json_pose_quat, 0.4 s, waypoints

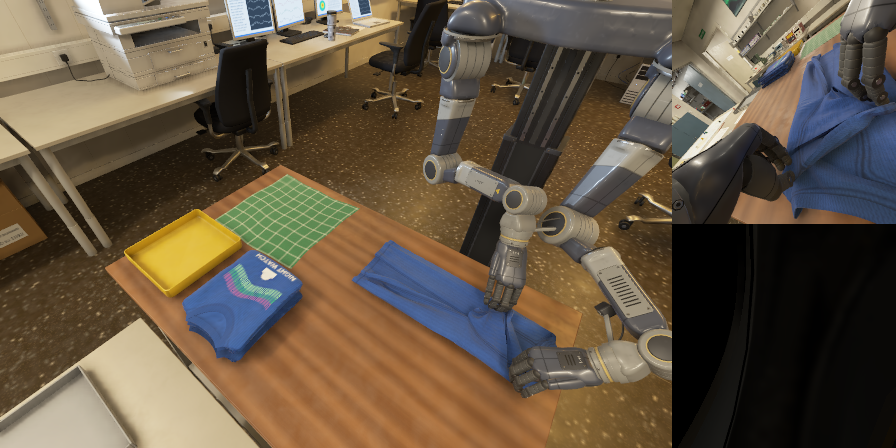R 328 114 834, -12 -6 -99, 90 42 -13, 80, tips 15 0 125, 21 95 126, 3 94 126, -13 94 122, -28 96 107. L 506 221 819, 11 -19 -98, -49 85 -21, 7, tips 15 -36 124, 20 -58 124, 4 -58 126, -13 -58 122, -28 -60 109. Base. Camera 977 95 1514, -58 -46 -68, -63 78 1
{"right": {"position": [0.328, 0.114, 0.834], "rotation": [0.035, -0.536, -0.841, 0.057], "gripper": 0.080, "thumb": [0.015, 0.000, 0.125], "index": [0.021, 0.095, 0.126], "middle": [0.003, 0.094, 0.126], "ring": [-0.013, 0.094, 0.122], "little": [-0.028, 0.096, 0.107]}, "left": {"position": [0.506, 0.221, 0.819], "rotation": [0.028, -0.258, 0.960, -0.104], "gripper": 0.007, "thumb": [0.015, -0.036, 0.124], "index": [0.020, -0.058, 0.124], "middle": [0.004, -0.058, 0.126], "ring": [-0.013, -0.058, 0.122], "little": [-0.028, -0.060, 0.109]}, "base": [0.000, 0.000, 0.000]}

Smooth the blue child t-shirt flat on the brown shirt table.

{"right": {"position": [0.319, 0.111, 0.833], "rotation": [0.036, -0.529, -0.845, 0.061], "index": [0.021, 0.094, 0.126], "middle": [0.004, 0.094, 0.126]}, "left": {"position": [0.505, 0.221, 0.816], "rotation": [0.026, -0.258, 0.960, -0.104], "gripper": 0.000, "thumb": [0.018, -0.060, 0.114], "index": [0.020, -0.047, 0.120], "middle": [0.004, -0.050, 0.122], "ring": [-0.013, -0.053, 0.122], "little": [-0.028, -0.055, 0.109]}}
